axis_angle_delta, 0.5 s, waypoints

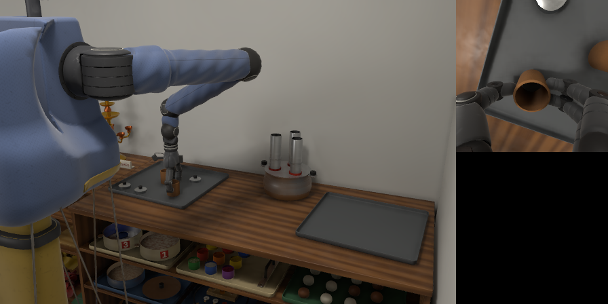R 657 -22 40, 0 -1 -100, 94 35 0, 48, tips 0 -37 163, 15 33 160, -15 33 160. Base. Camera -838 -1066 823, 84 43 -32, 46 -89 -1

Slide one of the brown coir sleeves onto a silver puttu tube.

position: 0.6 -1.3 4.7; rotation: 0.10 -0.01 -1.00 1.1; gripper: 3.3; thumb: 0.0 1.0 -0.4; index: 0.0 -0.8 -0.3; middle: 0.0 -0.8 -0.2
base: 0.0 0.0 0.0
